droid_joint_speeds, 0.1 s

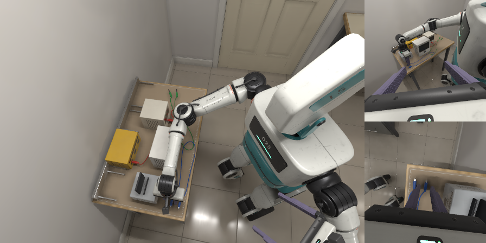R joints 75 10 -83 68 -105 83 2, 538 -12 40, 5 7 -100, 83 -56 0, 32. L joints 3 58 55 144 -48 93 -4, 248 202 360, 31 -78 -55, -92 -40 4, 128. Torso joints 326. Camera 507 182 1142, -14 -45 -88, -93 38 -4

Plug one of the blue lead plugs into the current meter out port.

[-0.02, -0.04, -0.02, 0.03, -0.02, -0.01, 0.06, 0.87, 0.00, 0.00, 0.00, 0.00, 0.00, 0.00, 0.00, 0.00, 0.000]
